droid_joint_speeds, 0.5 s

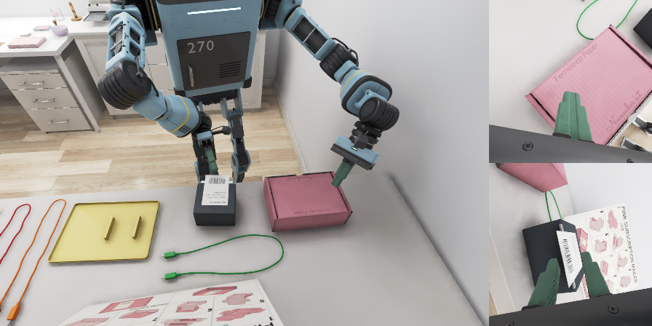R joints 98 11 -146 112 -9 -104 56, 473 -116 86, 99 1 -17, 17 -5 98, 30. L joints 78 26 -51 56 80 -70 -51, 670 194 140, 28 -51 -82, -91 -40 -6, 0. Torso joints 482. Base. Camera 993 -199 693, -63 23 -74, 32 95 1

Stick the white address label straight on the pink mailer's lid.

[-0.04, 0.04, 0.04, -0.07, -0.04, 0.07, -0.04, 0.73, -0.01, 0.00, 0.00, -0.01, 0.00, 0.00, -0.01, 1.00, 0.002, 0.000, 0.000, 0.000]
